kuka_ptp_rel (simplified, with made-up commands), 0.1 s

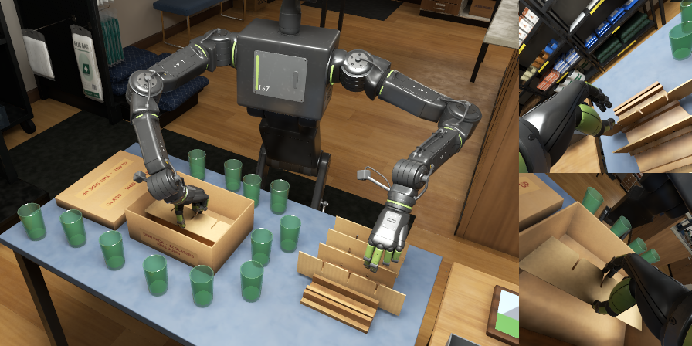R joints 87 21 -117 64 -50 88 44, 465 -145 72, -1 3 -100, -98 18 2, 59, tips 15 10 124, 24 85 125, 6 83 125, -10 42 58, -22 41 53. L joints 59 74 -64 100 67 -49 20, 540 382 162, 5 0 -100, -98 18 -5, 20, tips 15 -29 124, 23 -64 125, 7 -64 126, -10 -40 66, -22 -39 60. Torso joints 465. Base. Camera 1361 344 981, -77 -24 -60, -33 95 3

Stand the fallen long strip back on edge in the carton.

R: PTP_REL {A1 0.64, A2 0.29, A3 0.19, A4 0.58, A5 0.17, A6 0.39, A7 0.40}
R: GRIP(44.6)
L: GRIP(20.1)
